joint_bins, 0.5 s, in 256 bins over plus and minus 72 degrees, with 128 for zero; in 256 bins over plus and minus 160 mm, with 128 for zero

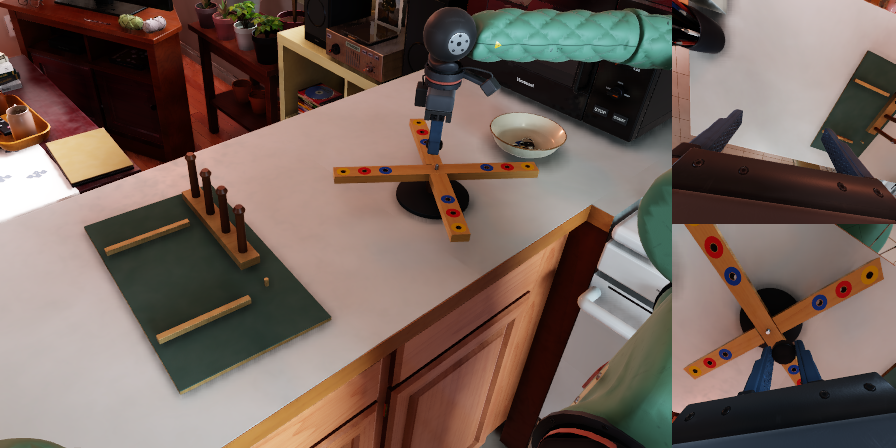R joints 114 61 -99 120 -74 94 -155, 635 -283 1061, 0 1 -100, -58 82 1, 30. L joints 132 52 -117 75 112 -103 19, 826 523 1244, 0 0 -100, 0 -100 0, 110. Torso joints 555. Camera 44 547 1655, 56 -55 -62, -69 -73 2

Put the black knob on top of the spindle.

125 132 128 128 124 127 117 47 128 128 128 128 128 128 128 255 128
